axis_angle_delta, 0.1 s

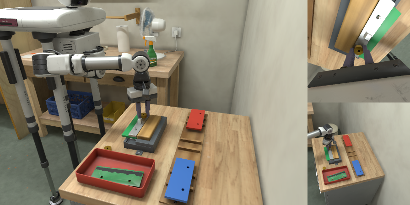R 620 -239 70, 0 1 -100, -72 -70 -1, 25. Base. Camera 923 -956 522, -30 84 -46, 94 33 -2

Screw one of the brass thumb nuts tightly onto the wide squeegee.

position: 0.1 0.0 -0.1; rotation: 0.00 0.00 -1.00 31.0; gripper: 2.1
base: 0.0 0.0 0.0
